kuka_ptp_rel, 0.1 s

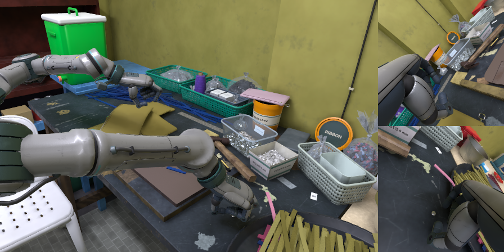R joints 109 10 48 59 81 52 -134, 729 -63 17, -1 1 -100, 99 -10 -1, 14, tips 17 24 104, 17 70 105, 6 36 87, -9 31 78, -18 32 70. L joints 126 94 65 131 -110 -71 69, 530 321 154, 36 10 -93, -93 -4 -37, 6, tips 17 -30 104, 18 -65 105, 6 -36 87, -9 -32 79, -18 -32 70. Torso joints 786. Camera 563 -543 511, 10 89 -45, 99 -10 2

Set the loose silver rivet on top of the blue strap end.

R: PTP_REL {A1 -1.05, A2 -0.57, A3 0.18, A4 -1.40, A5 0.38, A6 0.08, A7 -0.94}
R: GRIP(13.8)
L: GRIP(6.3)
